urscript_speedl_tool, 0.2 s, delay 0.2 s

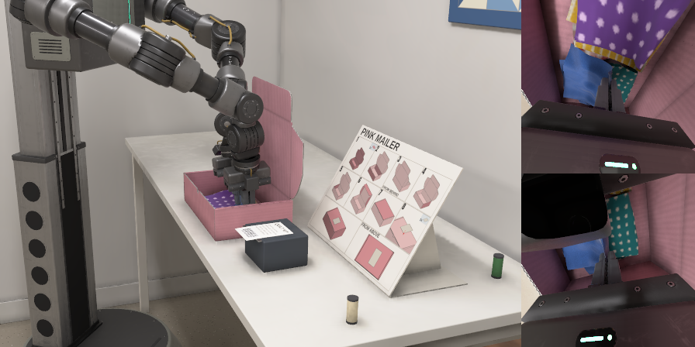R -27 576 1590, 4 98 20, 94 -10 32, 3. L -53 576 1661, 14 98 -13, 94 -9 33, 2. Base. Camera 1412, 0 29 96, 100 -1 0

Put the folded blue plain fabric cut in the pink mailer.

speedl(in_tool([-0.004, 0.033, 0.023, -0.08, 0.02, -0.02]), a=5) # right
rq_move(255) # right
speedl(in_tool([0.004, 0.034, 0.021, -0.13, 0.01, 0.02]), a=5) # left
rq_move(255) # left
set_base([0.000, 0.000, 0.00])
